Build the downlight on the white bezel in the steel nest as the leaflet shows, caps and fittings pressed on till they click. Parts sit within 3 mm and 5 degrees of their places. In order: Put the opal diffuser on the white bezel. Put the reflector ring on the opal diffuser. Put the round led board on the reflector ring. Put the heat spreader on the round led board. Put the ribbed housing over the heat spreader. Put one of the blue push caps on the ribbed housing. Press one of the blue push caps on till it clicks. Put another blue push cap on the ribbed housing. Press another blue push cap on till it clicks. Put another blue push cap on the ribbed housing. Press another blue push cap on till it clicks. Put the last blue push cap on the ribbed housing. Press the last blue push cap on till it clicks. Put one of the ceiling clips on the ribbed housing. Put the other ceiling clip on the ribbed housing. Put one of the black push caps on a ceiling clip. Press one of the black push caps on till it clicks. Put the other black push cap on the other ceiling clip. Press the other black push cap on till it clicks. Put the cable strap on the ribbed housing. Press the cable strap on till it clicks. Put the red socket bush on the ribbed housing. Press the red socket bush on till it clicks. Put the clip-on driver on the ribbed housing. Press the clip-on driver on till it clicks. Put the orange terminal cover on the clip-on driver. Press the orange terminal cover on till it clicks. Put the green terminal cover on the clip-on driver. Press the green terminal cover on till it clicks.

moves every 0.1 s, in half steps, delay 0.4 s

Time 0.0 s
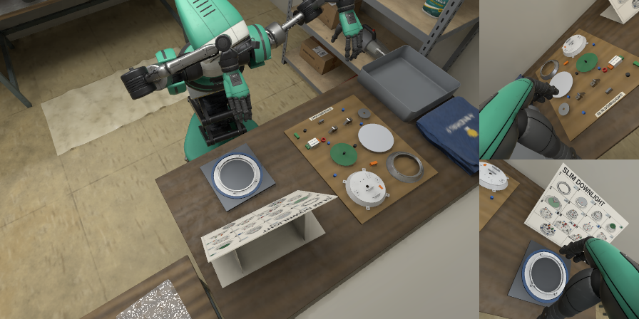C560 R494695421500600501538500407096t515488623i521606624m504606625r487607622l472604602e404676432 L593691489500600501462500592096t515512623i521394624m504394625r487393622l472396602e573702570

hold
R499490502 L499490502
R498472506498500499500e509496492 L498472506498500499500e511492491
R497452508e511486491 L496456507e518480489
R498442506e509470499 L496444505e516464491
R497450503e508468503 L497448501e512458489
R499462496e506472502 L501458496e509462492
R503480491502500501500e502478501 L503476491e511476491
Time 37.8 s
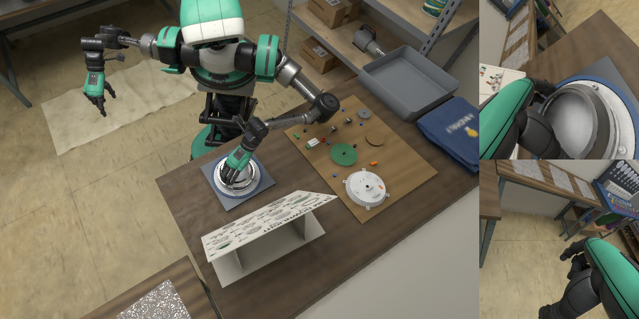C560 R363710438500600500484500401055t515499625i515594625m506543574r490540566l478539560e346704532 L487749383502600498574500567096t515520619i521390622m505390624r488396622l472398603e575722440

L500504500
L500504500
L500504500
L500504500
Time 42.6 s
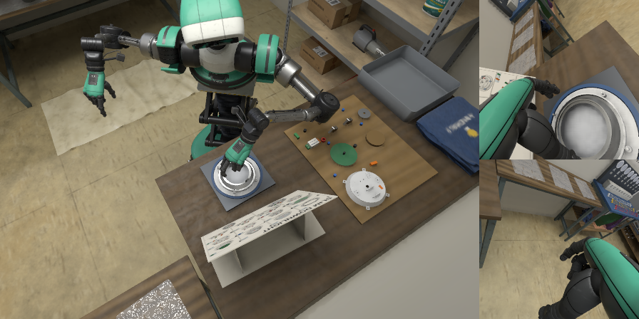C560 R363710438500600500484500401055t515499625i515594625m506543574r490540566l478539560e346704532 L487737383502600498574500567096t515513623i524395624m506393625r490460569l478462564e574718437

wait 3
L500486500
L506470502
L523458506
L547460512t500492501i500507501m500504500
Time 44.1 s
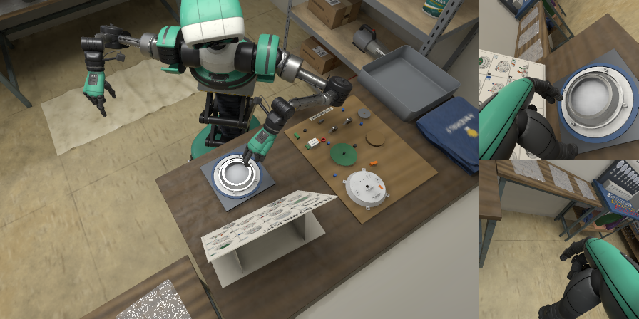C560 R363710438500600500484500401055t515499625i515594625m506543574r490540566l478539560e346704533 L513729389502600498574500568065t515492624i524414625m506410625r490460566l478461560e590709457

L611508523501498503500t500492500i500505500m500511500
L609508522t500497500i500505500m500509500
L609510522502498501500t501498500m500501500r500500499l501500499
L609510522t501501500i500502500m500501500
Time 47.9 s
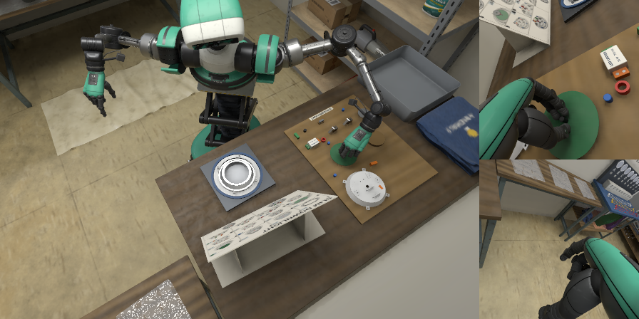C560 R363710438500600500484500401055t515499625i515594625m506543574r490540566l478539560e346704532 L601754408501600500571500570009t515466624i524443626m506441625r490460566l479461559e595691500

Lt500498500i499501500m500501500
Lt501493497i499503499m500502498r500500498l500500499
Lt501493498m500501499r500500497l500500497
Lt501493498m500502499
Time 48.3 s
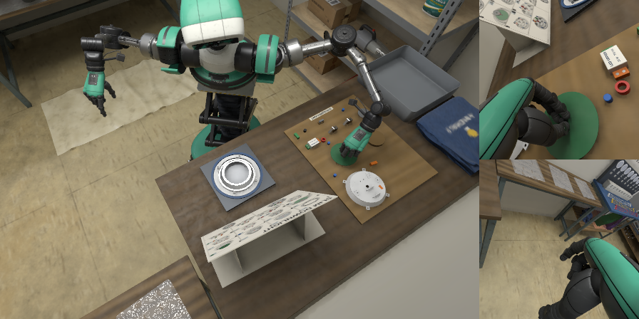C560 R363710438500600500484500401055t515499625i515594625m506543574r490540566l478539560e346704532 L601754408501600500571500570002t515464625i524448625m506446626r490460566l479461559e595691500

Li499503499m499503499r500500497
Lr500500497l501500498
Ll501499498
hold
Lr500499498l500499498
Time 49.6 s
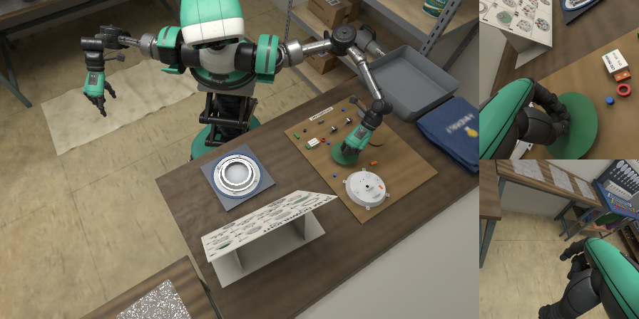C560 R363710438500600500484500401055t515499625i515594625m506543574r490540566l478539560e346704532 L600748407501600500571500570000t516461624i524449625m506446625r490459559l479460553e595690501

L389490479
L389494479
L389496479
L389496479t499496499
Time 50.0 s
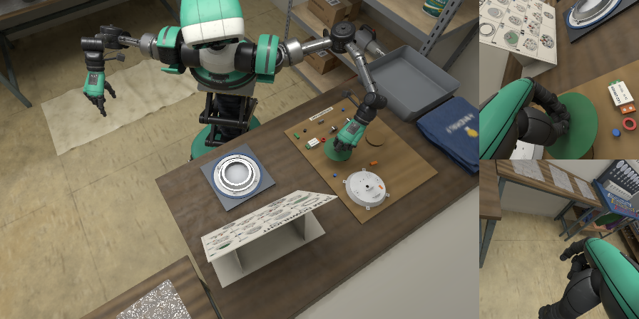C560 R363710438500600500484500401055t515499625i515594625m506543574r490540566l478539560e346704532 L584739404501600500571499570000t516461624i524450625m506446625r490458558l478459553e595687501

L389496479
L389494479
L389494479
L389494477
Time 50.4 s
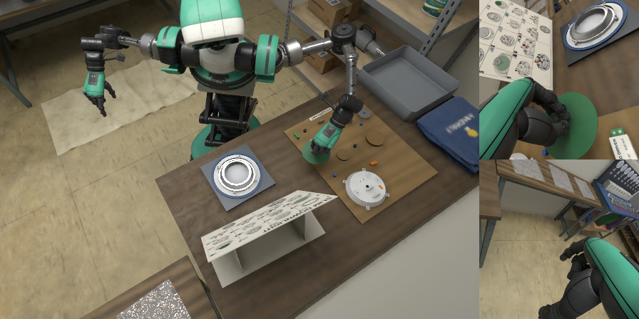C560 R363710438500600500484500401055t515499625i515594625m506543574r490540566l478539560e346704532 L562738399501600500571499570000t516461624i524450625m506446625r490458558l478459553e595687495

L389496479
L389496479t500495499
L389494479498502499500i500501500
L389494477e460582387
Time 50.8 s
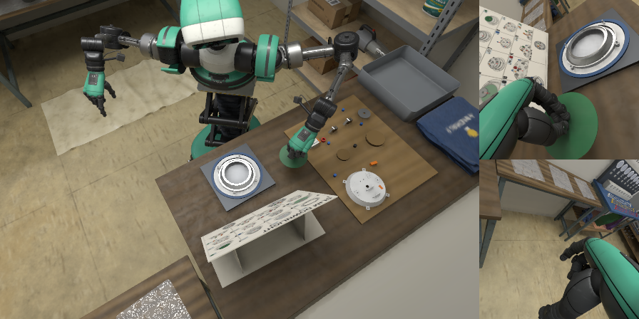C560 R363710438500600500484500401055t515499625i515594625m506543574r490540566l478539560e346704532 L539737395501600500571500570000t515462624i523450625m506446625r490458558l478459553e596693482

L389494477e445570388
L387498478t501494498i499503499m500503499e436556396
L395508481e434546410
L411522482t501493498i499504499r500500499
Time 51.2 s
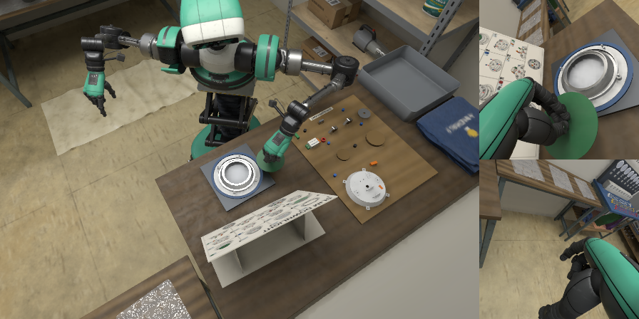C560 R363710438500600500484500401055t515499625i515594625m506543574r490540566l478539560e346704532 L516736390501600500571500570000t515462624i524450625m506446625r490458558l478459553e591709460

L437536487m500504498r500499499l500500499
L467540493497500501500t500492497i499504498r500499498
L488536498i499504498m500505498
L497522501t500495499i499502499m500503499
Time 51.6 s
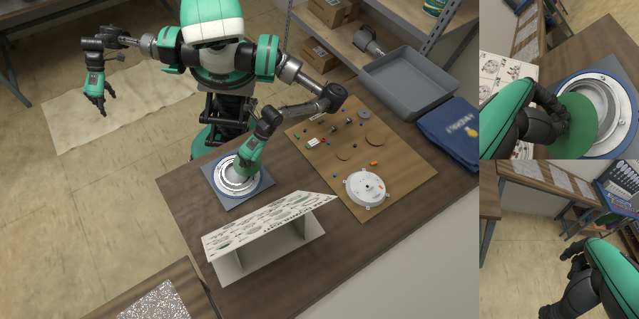C560 R363710438500600500484500401055t515499625i515594625m506543574r490540566l478539560e346705532 L494737386501600500571500570000t516461624i524450625m506446625r490458558l478459553e578719441

L500510500r500500501
Ll501500501
L502500501m500504498r500501502
Li499503499
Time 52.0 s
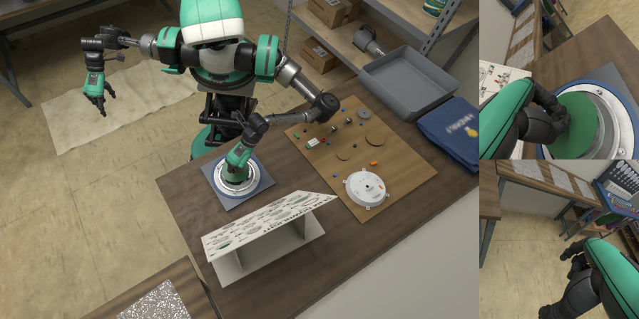C560 R363710438500600500484500401055t515499625i515594625m506543574r490540566l478539560e346705532 L487745384500600499571500570000t516459623i524452624m506446625r490457556l478459552e575722439

hold
L502500501
L504502501501500498500
L504504499501498496500
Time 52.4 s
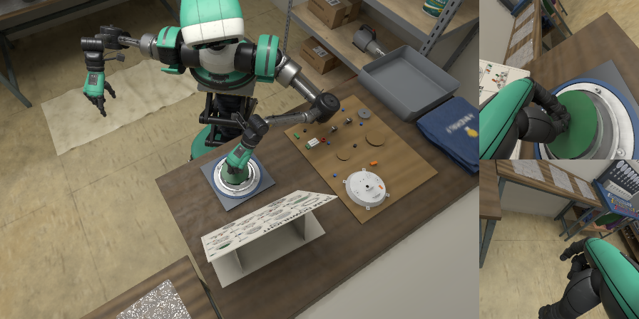C560 R363710438500600500484500401055t515499625i515594625m506543574r490540566l478539560e346704532 L487746384500600499571501570000t515459624i523451625m506445626r490458558l479459552e576722440

L506504500502498494500
L504504499
L502508501
L500510500
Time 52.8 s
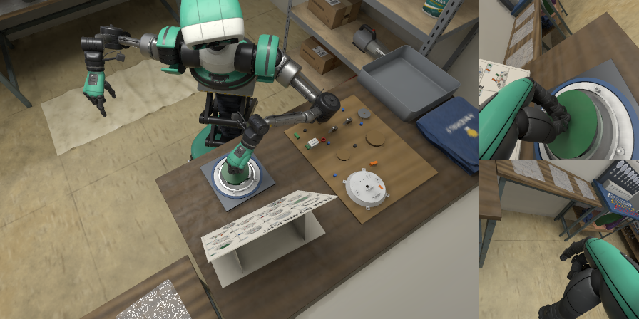C560 R363710438500600500484500401055t515499625i515594625m506543574r490540566l478539560e346704532 L488746384501600499571500570000t515459624i523452625m506445625r490458558l479459553e576722440

L499508502
L499504502
L500504500
L500504500
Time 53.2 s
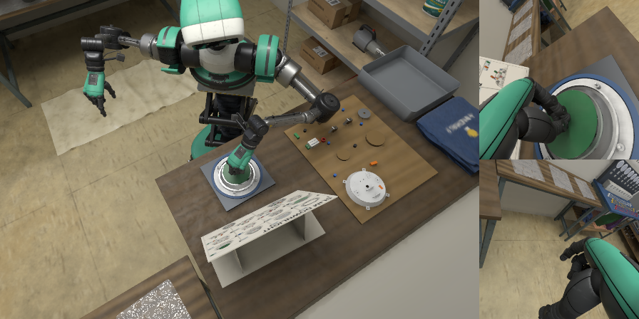C560 R363710438500600500484500401055t515499625i515594625m506543574r490540566l478539560e346705532 L488748384503600500571498571000t515459624i523452625m506445625r490458558l479459553e576722440

L500504500
L500504500
L500504500
L502504501
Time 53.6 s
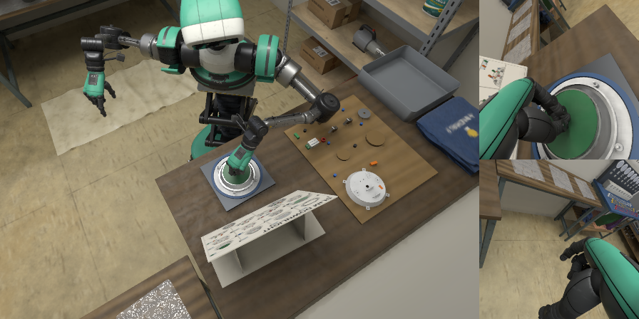C560 R363710438500600500484500401055t515499625i515594625m506543574r490540566l478539560e346704532 L488749384503600500571498571000t515459624i523452625m506445625r490458558l479459553e576723440

hold
hold
L500500500t501495498m500504498
hold
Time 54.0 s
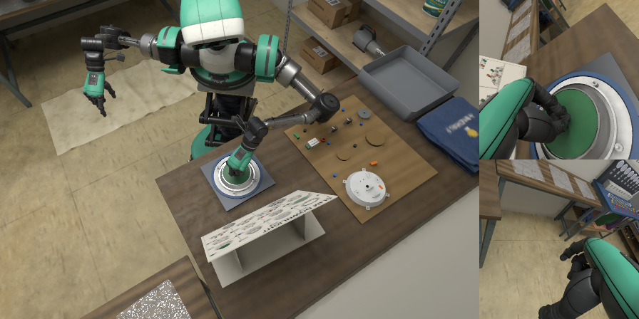C560 R363710438500600500484500401055t515499625i515594625m506543574r490540566l478539560e346704532 L488750384503600500571498571000t515459624i523452625m506446625r490458558l479459553e576723440

Lr500500499
Lm500504499
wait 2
L498498499t500496499
Lr500500501
L500498500t500501500i500497501m500500499r500500502l500501502
Lt500509500i502487502m501492500r500500504l500500503
Lt500514501i502483501m501487500r500501503l501502505
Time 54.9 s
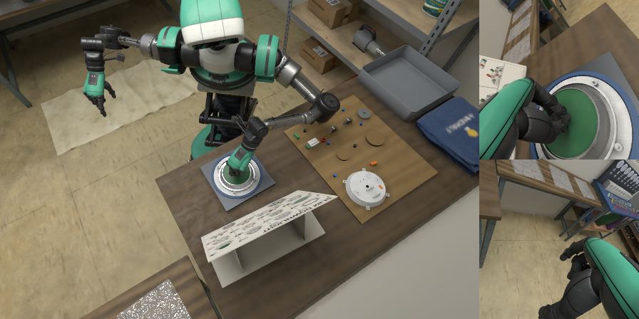C560 R363710438500600500484500401055t515499625i515594625m506543574r490540566l478539560e346705532 L488750384503600500571498571000t515459624i523452625m506446626r490458558l479459552e576723440

Li500487500m500488500r500503504l500501503
Lt500508500i499488499m500492500r500502504
Li499494500m500498500r500500504l500500502
Li500497500r500500502
